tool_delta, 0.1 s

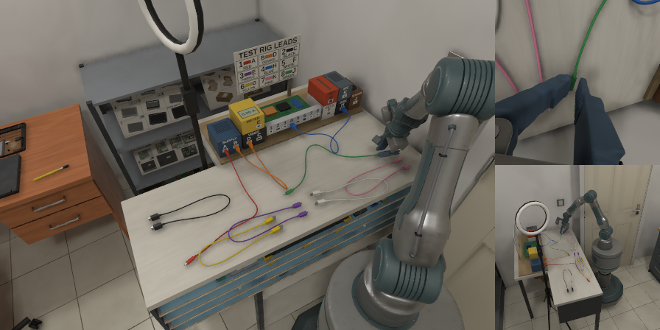R 454 837 835, -1 94 34, -10 -34 94, 12. Base. Camera 873, -4 73 68, 100 6 0

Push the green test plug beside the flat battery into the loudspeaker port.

R499496511496500500500 B500500500
